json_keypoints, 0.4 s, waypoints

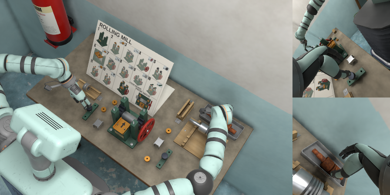R 711 -334 97, 0 0 -100, 100 -5 0, 51, tips 13 7 104, 18 71 105, 3 71 105. L 381 193 133, 0 0 -100, 0 100 0, 36, tips 13 -15 105, 18 -63 105, 3 -64 105. Base. Camera 16 -444 1335, 40 31 -86, 60 -80 -1
{"right": {"points": [711.0, -333.1, 216.9, 675.2, -332.0, 97.0, 746.0, -335.2, 96.8], "thumb": [12.7, 7.3, 104.4], "index": [18.0, 70.6, 105.1], "middle": [3.5, 71.0, 105.2]}, "left": {"points": [380.8, 193.7, 252.8, 380.9, 221.5, 132.7, 381.1, 165.4, 132.8], "thumb": [12.9, -14.8, 104.5], "index": [17.8, -63.4, 105.4], "middle": [3.0, -63.7, 105.4]}, "base": [0.0, 0.0, 0.000]}

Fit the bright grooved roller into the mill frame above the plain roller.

{"right": {"points": [647.5, -306.2, 210.0, 613.2, -305.1, 90.2, 680.7, -306.9, 89.9], "thumb": [12.4, 9.1, 104.2], "index": [18.0, 70.2, 105.2], "middle": [3.5, 69.3, 105.1]}, "left": {"points": [380.6, 192.9, 253.2, 380.8, 220.9, 133.2, 381.0, 164.5, 133.2], "thumb": [12.9, -14.9, 104.6], "index": [17.8, -63.9, 105.4], "middle": [3.0, -63.7, 105.3]}, "base": [-0.1, -0.2, 0.000]}
